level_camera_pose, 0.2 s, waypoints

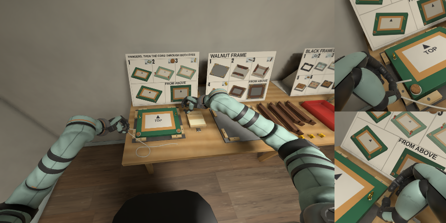R 89 442 407, -47 88 -6, -28 -8 96, 7, tips 14 24 90, 15 51 91, 5 37 62. L -177 451 287, 49 87 1, 10 -5 -99, 0, tips 15 -32 90, 16 -43 92, 6 -37 59. Base. Head -5 42. Camera 518, 1 75 66, 100 -1 0
R522610352453588494472492596007t500500500i500500500m500500500 L456613322549587501510495401000t500500500i500500500m500500500 B500500500 E500500

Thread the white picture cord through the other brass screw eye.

R502613352451587498477489597005t500502501i500501501m500500501 L448618337551586509521498402000t500498499i500502499 B501501500 E503497
